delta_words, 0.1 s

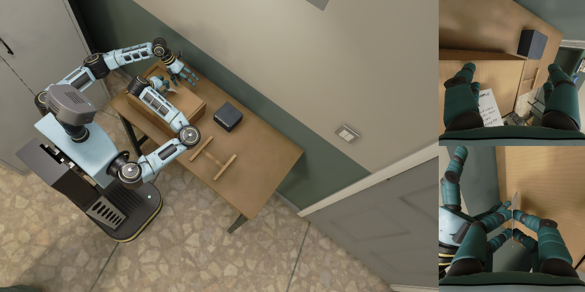R -143 1261 827, 42 74 52, -47 67 -58, 0, tips 18 -5 130, 19 7 129, -19 7 129, -19 -5 130. L -40 1287 879, 56 79 -27, 69 -62 -37, 112, tips 18 66 131, 19 -66 131, -19 -66 131, -19 66 131. Base. Camera 1486, 9 92 38, 99 -10 0

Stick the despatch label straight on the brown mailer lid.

R left 1 down 16 near 1 tipleft 1t500507496i500492496m500490495r500514492 L right 0t500500500i500500500m500500500r500500500 B500500500
